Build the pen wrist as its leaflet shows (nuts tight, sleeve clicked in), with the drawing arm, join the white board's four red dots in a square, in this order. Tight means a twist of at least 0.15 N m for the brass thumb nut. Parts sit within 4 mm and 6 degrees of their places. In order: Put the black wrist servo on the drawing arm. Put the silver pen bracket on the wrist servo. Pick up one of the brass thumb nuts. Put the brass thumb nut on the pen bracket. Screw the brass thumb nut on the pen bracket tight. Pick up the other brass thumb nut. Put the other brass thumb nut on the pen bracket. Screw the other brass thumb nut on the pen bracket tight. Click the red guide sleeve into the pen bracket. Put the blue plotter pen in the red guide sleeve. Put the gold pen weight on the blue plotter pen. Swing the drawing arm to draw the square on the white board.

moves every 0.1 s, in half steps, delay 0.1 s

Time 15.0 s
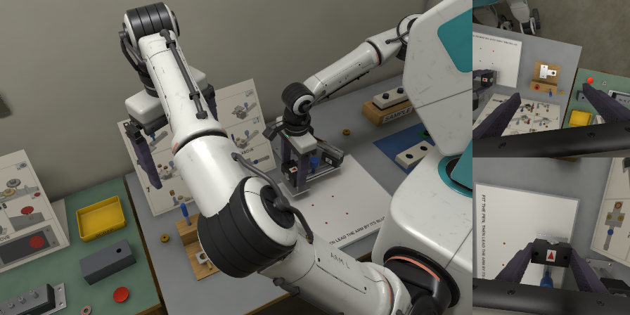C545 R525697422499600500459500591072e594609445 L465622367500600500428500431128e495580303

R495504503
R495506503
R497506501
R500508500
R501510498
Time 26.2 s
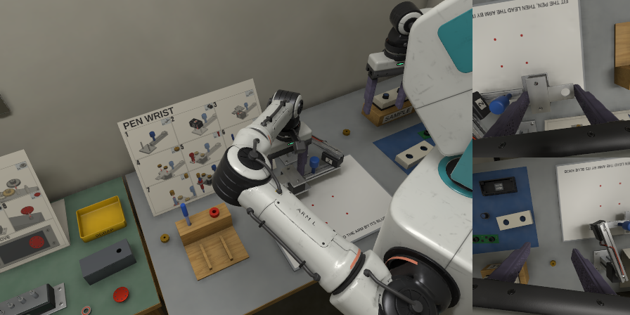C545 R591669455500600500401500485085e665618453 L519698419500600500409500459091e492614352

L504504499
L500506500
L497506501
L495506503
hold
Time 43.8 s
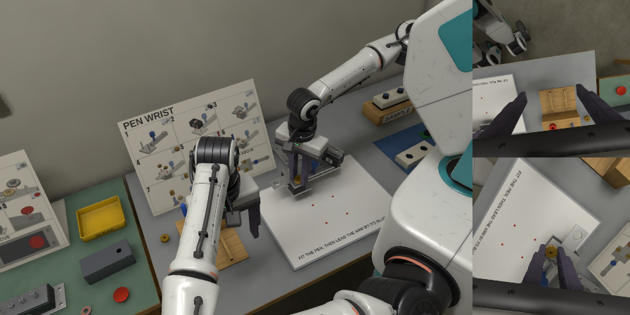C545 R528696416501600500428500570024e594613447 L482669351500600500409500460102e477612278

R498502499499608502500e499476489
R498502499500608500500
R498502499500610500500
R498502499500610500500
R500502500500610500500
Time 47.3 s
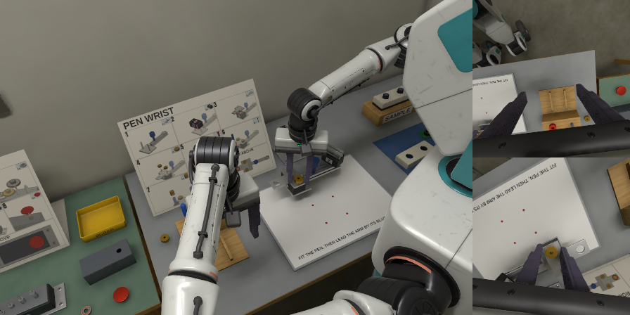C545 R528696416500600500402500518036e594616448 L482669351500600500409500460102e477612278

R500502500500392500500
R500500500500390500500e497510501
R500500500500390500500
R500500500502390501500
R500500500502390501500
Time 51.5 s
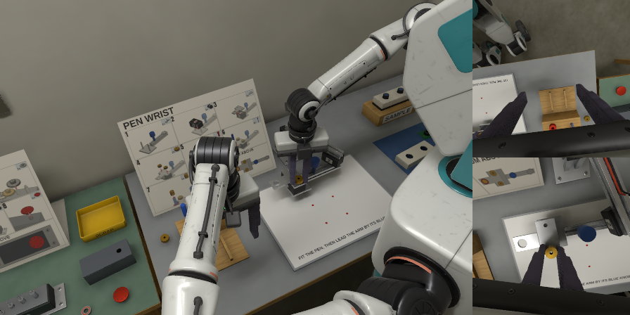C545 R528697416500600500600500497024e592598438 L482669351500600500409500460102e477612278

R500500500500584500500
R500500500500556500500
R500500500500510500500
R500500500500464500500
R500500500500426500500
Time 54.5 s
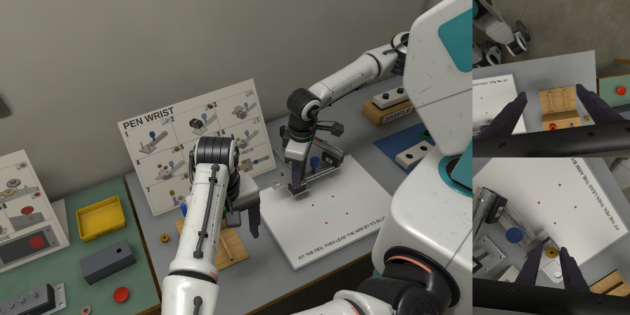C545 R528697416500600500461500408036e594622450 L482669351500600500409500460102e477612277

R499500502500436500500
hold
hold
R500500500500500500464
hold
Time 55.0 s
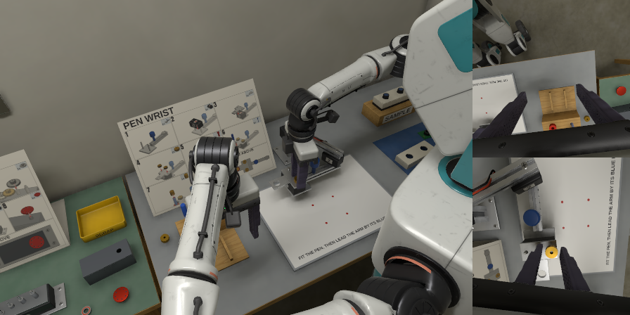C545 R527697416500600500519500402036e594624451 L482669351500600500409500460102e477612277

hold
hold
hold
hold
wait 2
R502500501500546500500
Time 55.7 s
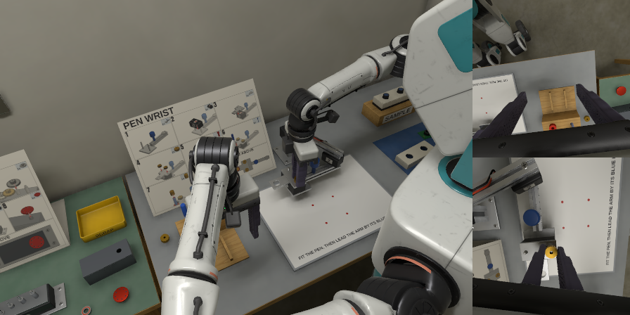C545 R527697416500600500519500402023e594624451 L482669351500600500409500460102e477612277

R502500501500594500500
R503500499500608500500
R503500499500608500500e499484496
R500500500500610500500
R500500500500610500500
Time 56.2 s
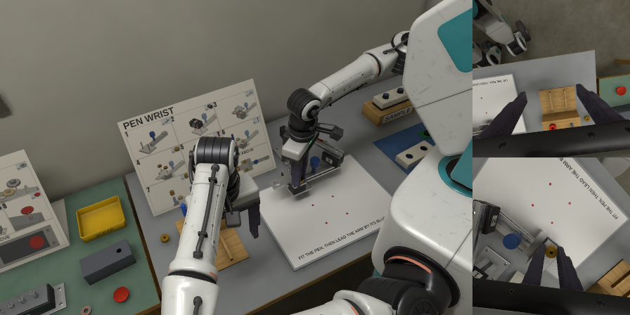C545 R528697416500600500438500422023e594621450 L482669351500600500409500460102e477612278

R500500500500610500500e498482493
R501500498500610500500
R501500498500610500500
R501500498500608500500
R500500500500608500500e497478491
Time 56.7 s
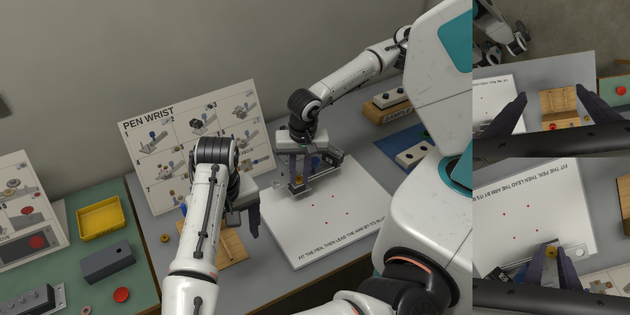C545 R528697416500600500400500504023e594617449 L482669351500600500409500460102e477612278

R498500499500610500500
R498500499500610500500
R498500499500610500500
R500500500500610500500
R500500500500610500500e499476489
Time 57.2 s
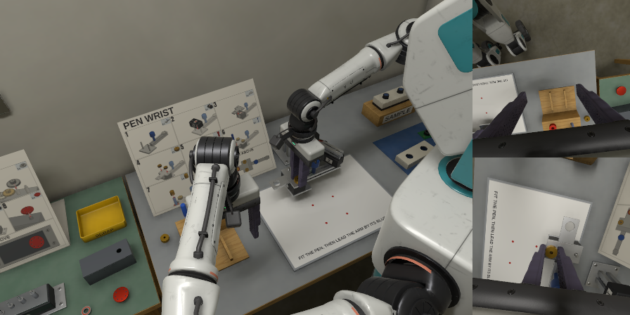C545 R528697416500600500462500593023e594612447 L482669351500600500409500460102e477612278

R500500500500610500500
R500500500500610500500
R500500500500608500500
R500500500500608500500e499472483
R500500500500610500500
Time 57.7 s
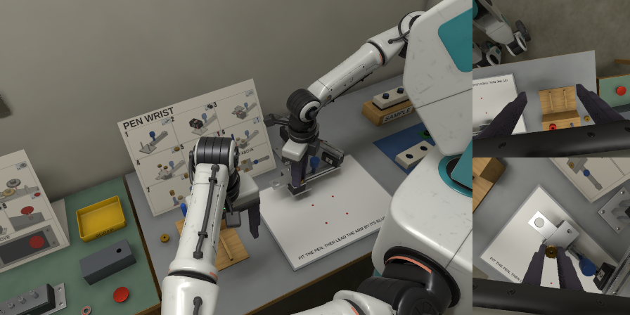C545 R528697416500600500561500579023e593606444 L482669351500600500409500460102e477612277

R500500500500610500500
R500500500500610500500
R500500500500610500500
R500500500500610500500
R500500500500606500513
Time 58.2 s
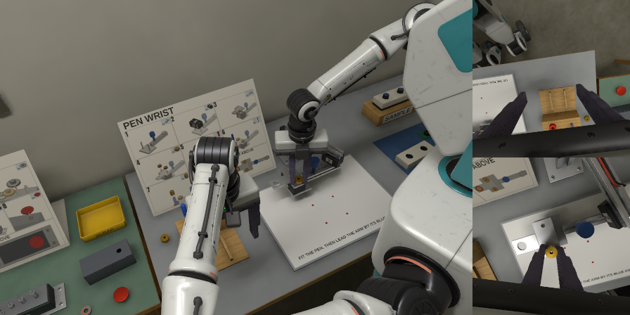C545 R528697416500600500599500487023e592599438 L482669351500600500409500460102e477612278

R500500500500584500500e496474474
R502500501500556500500
R502500501500510500500
R500500500502464501500
R500500500500426500500
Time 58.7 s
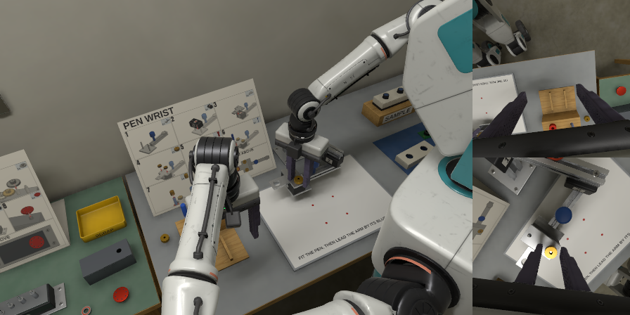C545 R528697416500600500582500443036e592594434 L482669351500600500409500460102e477612278

R500500500500402500500
R499500502500392500500
R500500500500390500500
R498500499500390500500
R500500500500390500500
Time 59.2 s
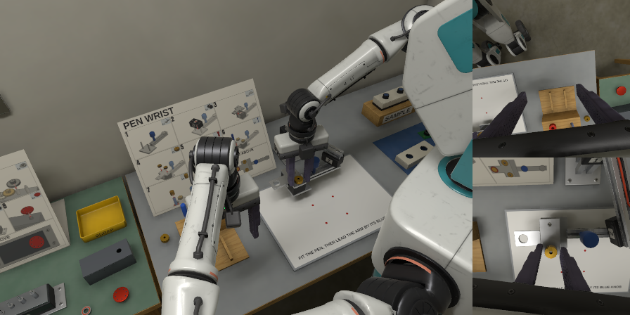C545 R528697416500600500597500524036e593601440 L482669351500600500409500460102e477612278

R500500500500390500500
R500500500500390500500e502518513
R500500500500392500500
R500500500499392502500
R500502500500390500500
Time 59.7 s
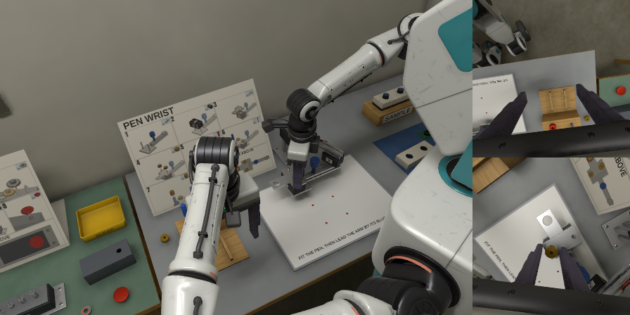C545 R528697416500600500518500598036e593608444 L482669351500600500409500460102e477612277

R500500500500390500500
R500500500500392500500e501520509
R500502500500392500500
R500500500500390500500
R500500500500390500500e500516506
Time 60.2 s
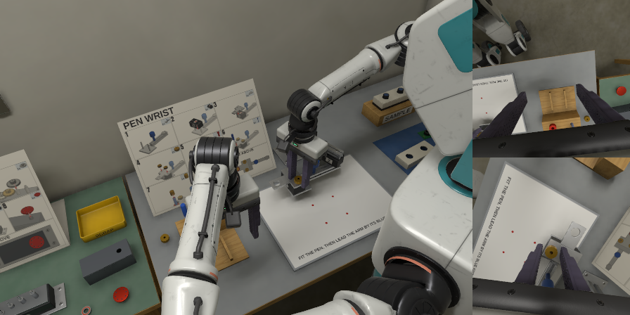C545 R528697416500600500424500565036e594614448 L482669351500600500409500460102e477612277

R500500500500390500500
R501500498500390500500
R500500500501390498500
R500500500501392498500e497510501
R500500500500392500500
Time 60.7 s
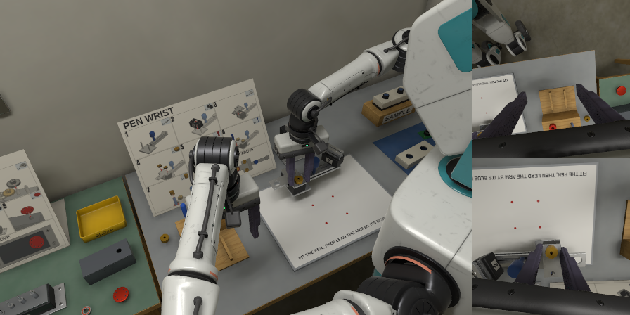C545 R528697416500600500406500467036e594619449 L482669351500600500409500460102e477612277

R500500500500390500500
R500502500500390500500
R500500500500390500500
R500500500500390500500e501508503
R500500500500398500500
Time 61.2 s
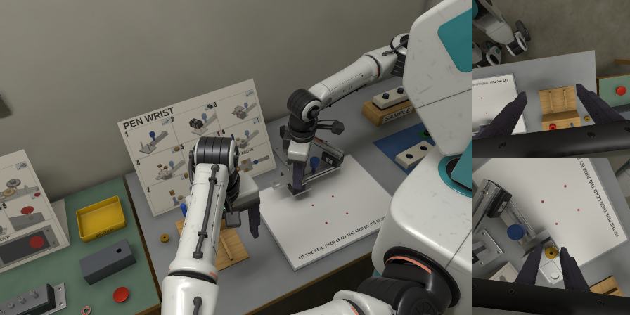C545 R528697416500600500471500404036e594623451 L482669351500600500409500460102e477612277

R500500500500438500500
R500500500500478500500
hold
R500500500500500500464
hold
hold
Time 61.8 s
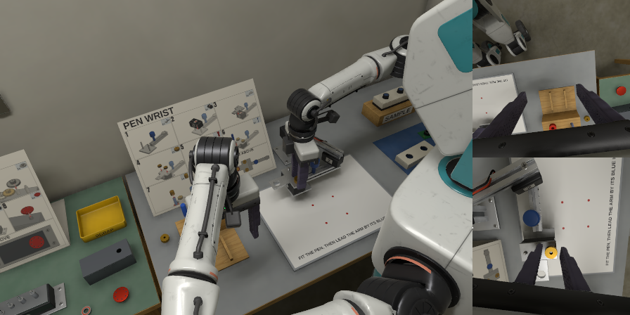C545 R528697416500600500520500402036e594624451 L482669351500600500409500460102e477612277

hold
hold
hold
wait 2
R500500500500546500500
R500500500500592500500
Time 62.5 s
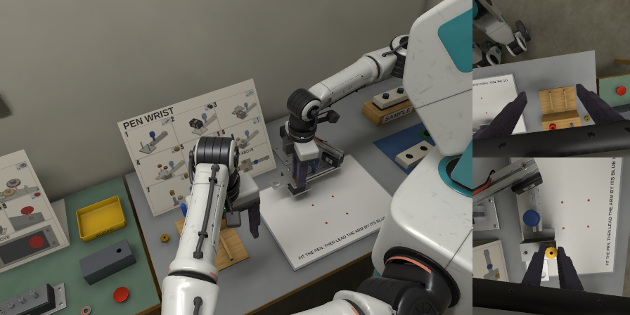C545 R528697416500600500520500402024e594624451 L482669351500600500409500460102e477612278

R500500500500608500500e499482496
R500500500500608500500
R500500500500608500500
R499500502500608500500
R499500502500608500500
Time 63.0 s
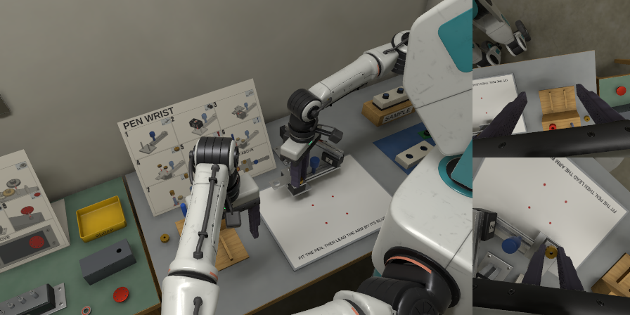C545 R528697416500600500439500421024e594621450 L482669351500600500409500460102e477612277

R499500502500608500500e498482493
R500500500500608500500
R500500500500608500500
R500500500500608500500
R500500500500608500500e497478491
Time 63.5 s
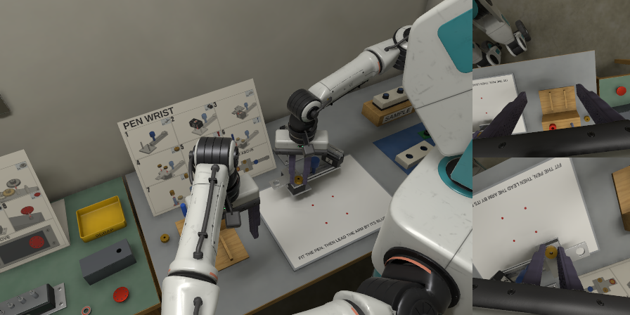C545 R527697416500600500402500522024e594617449 L482669351500600500409500460102e477612277

R500500500500608500500
R500500500500608500500
R502500501500608500500
R502500501500608500500e499478489
R500500500500608500500
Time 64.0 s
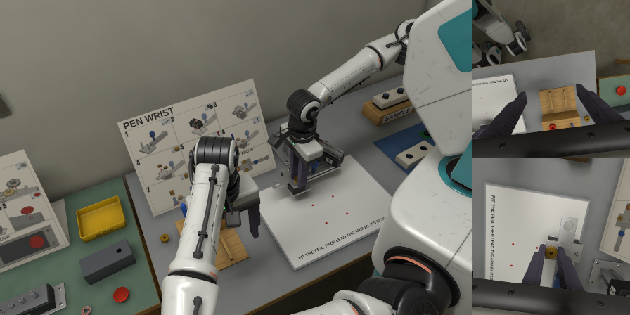C545 R527697416500600500459500591024e594612447 L482669351500600500409500460102e477612278

R500500500500608500500
R500500500500608500500
R500500500500604500500e496474484
R500500500500588500500
R500500500500570500500
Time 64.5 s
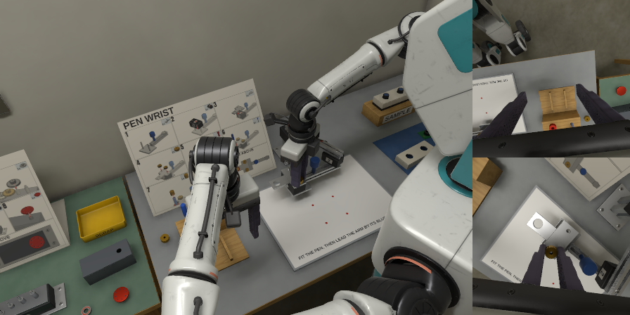C545 R527697416500600500564500577024e593606443 L482669351500600500409500460102e477612278

R500500500500562500500
R500500500500562500500
R501500498500562500500
R500500500500558500500
R500500500500544500500
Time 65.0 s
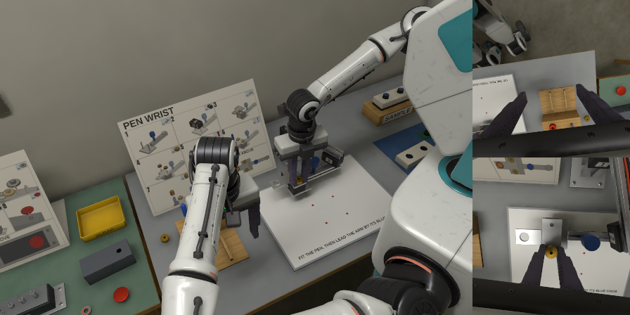C545 R528697416500600500597500526024e593602440 L482669351500600500409500460102e477612278

R500500500500530500500
R500500500500524500500
R500500500500522500500
R500500500500522500500
R500500500500496500500
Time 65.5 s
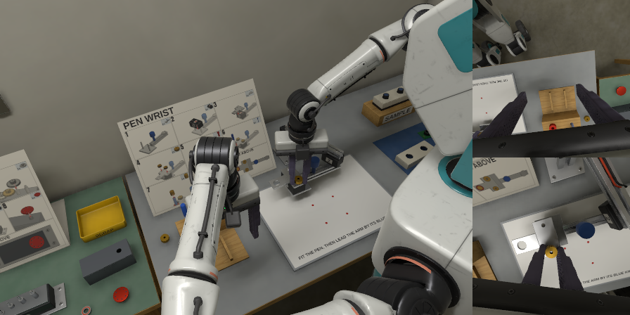C545 R527697416500600500600500497024e593600439 L482669351500600500409500460102e477612277

hold
hold
hold
hold
R500500500500518500500
R502498501500538500500
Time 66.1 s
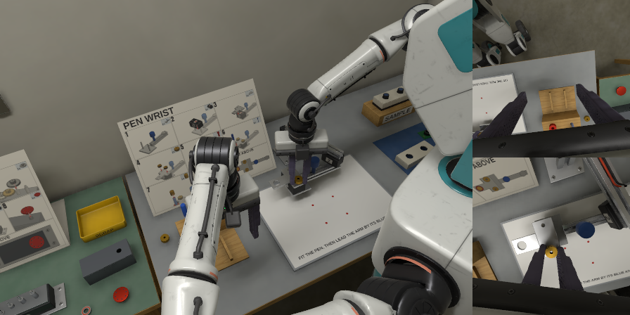C545 R527697416500600500600500498023e593600439 L482669351500600500409500460102e477612277

R502498501500546500500
R502498501500544500500
R502498501501528498500
R502498501501512498500
hold
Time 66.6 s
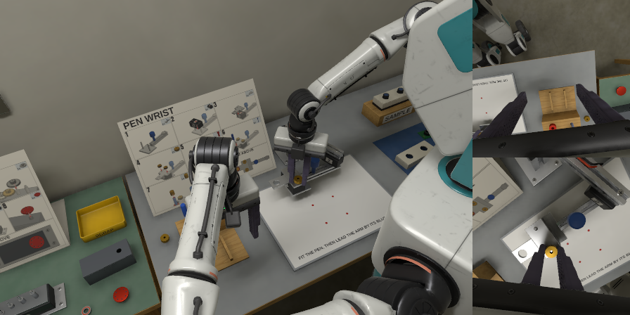C545 R527697416500600500594500467024e592598437 L482669351500600500409500460102e477612277

hold
R502500501500500500512
hold
hold
hold
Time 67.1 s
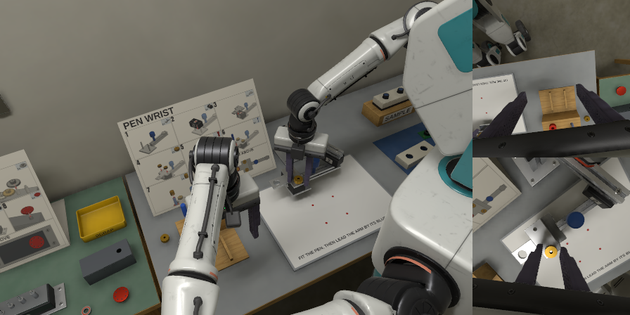C545 R528697416500600500594500465036e592598437 L482669351500600500409500460102e477612278

hold
R500498500
hold
R500500500
hold
R500494500 L497494503500498500460
R500482500 L492484506500494500460
R507470504500494500500 L476476518500488500460
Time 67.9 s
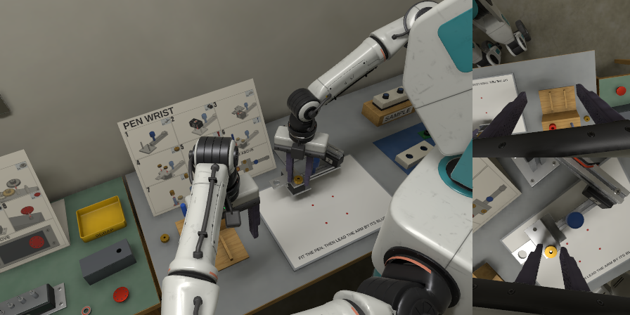C545 R528697416500600500594500465036e593597437 L482669352500600500409500459102e477612278

R518460510500482500500 L451474537500484500460
R533456521500472500500 L430480552500480500478
R552456535500468500500 L419490559500474500500e496480561
R567458542500466500500 L416504562499470502500e496484568
R572460545499466497500 L413516563499468502500e495494572
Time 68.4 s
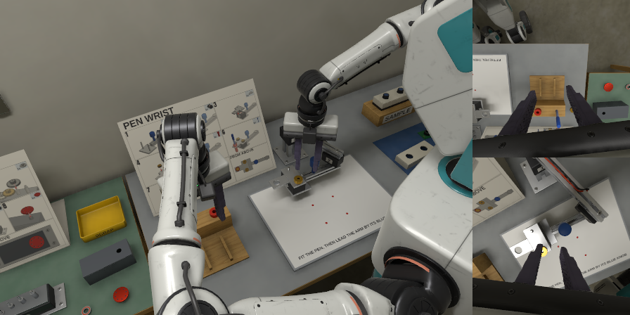C545 R535686421499600500599501483036e603594441 L467663362501600500417501444062e476608289

R574464546499466497500 L416530562501466503500e494504574
R574468546501466498500 L419542559501464503500e494516574
R574468546500466500500 L425554554501464503500e495526572
R575470548501466498500 L430566550501464503500e497530570
R577474549501466498500 L438580544501466503500e499536565
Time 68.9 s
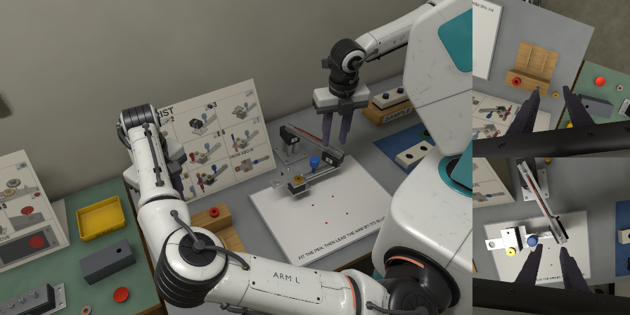C545 R553677432499600500599501513036e628594449 L447670377501600499437500423048e474610310

R575476548501466498500 L448588538501468503500
R577476549501466498500 L460594529501470503500
R577478549501466498500 L470600522501472503500
R578482547501466498500e575532496 L481594513501478503500
R578486547501466498500 L489578507501484503500
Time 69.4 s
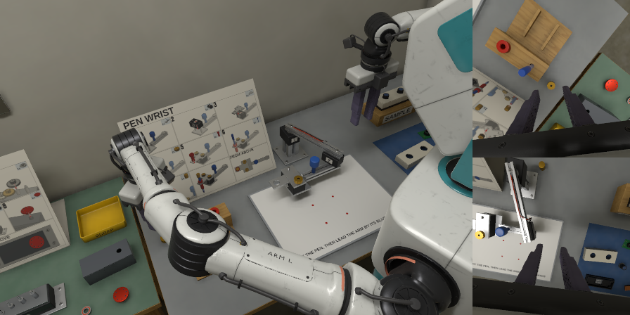C545 R576669447499600500588501547036e652602451 L432696387501600499466500406048e474623326

R572492545501466498500 L495558503501488503500
R559500539501466498500 L497540501
R542506528501466498500 L499522502500498500500
R524510516501466498500 L500510500
R510510507501474498500 L500502500
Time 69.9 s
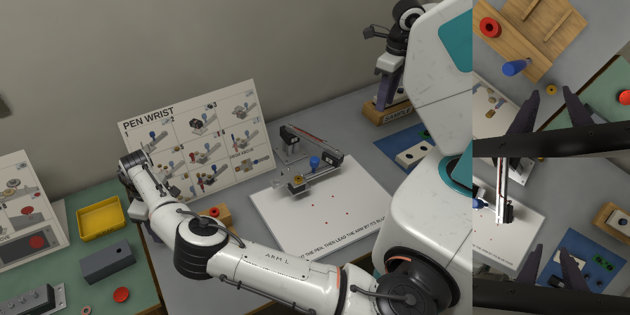C545 R592668457499600499570501571036e667613450 L431710388500600500474500403048e473631328

R503506503501488498500
R500502500
hold
hold
L498510499
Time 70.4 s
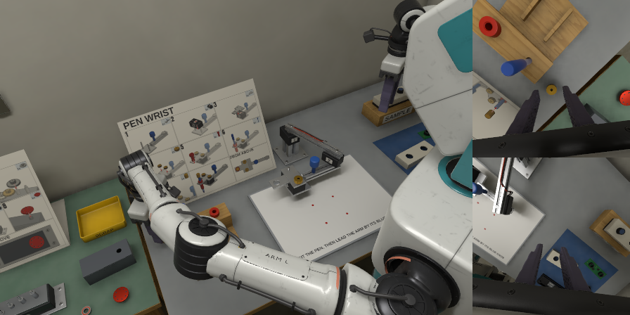C545 R595669458500600500559500581036e668614450 L431711388500600500474500403048e473631328

L498522499
L497534501e504510508
L497538501500500500481
L500530500
L500520500
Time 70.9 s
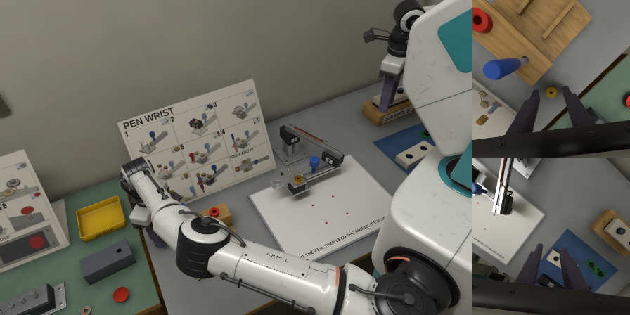C545 R595669458500600500559500581036e668614450 L430717388500600499474500403048e474634330

L500510500
hold
hold
L498500499499500502471
hold
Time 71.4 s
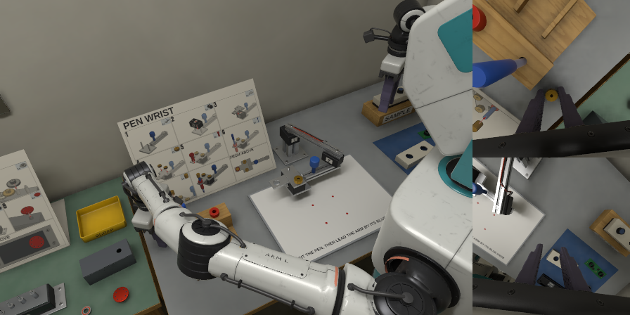C545 R595669458500600500559500581036e668614450 L430720388500600500474500403029e474635330

hold
hold
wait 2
L500486500
L502468501
L504442501
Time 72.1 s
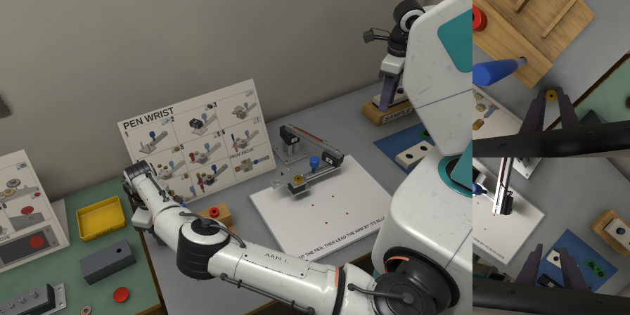C545 R594669458500600500559500581036e668614450 L430718388500600499474499403023e474634330

L506422502
L511406505501500498500
L520400508e508446494
L528400511
L537402516
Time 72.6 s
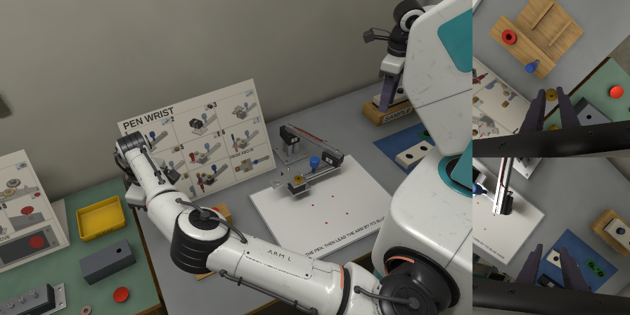C545 R594669458500600500559500581036e668614450 L433697389500600500475500403023e474623327

L546408520
L554412523
L561420525e520454508
L568426529e526454512
L575436534
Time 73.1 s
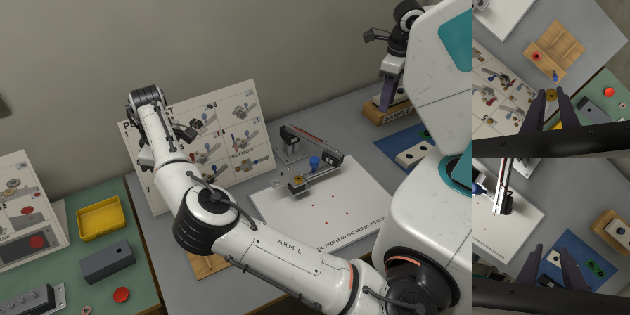C545 R595669458500600500559500581036e668614450 L448670396500600500475500403023e478610328

L579444535500500500500
L585452537
L591460538
L593470539e530474526
L594480542e534474531
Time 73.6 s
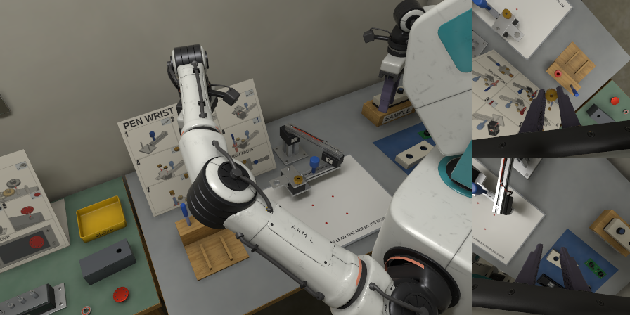C545 R595669458500600500559500581036e668614450 L471657406500600500475500403023e485602333

L594492542
L596502542
L594512542
L595524540e532498537
L591538538e532500537
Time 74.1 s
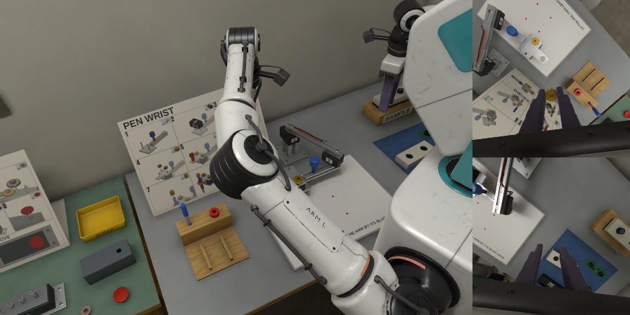C545 R595669458500600500559500581036e668614450 L497657418500600499475499403023e494598342

L583548536
L573562533
L565574528
L552584522
L537588516e507530525
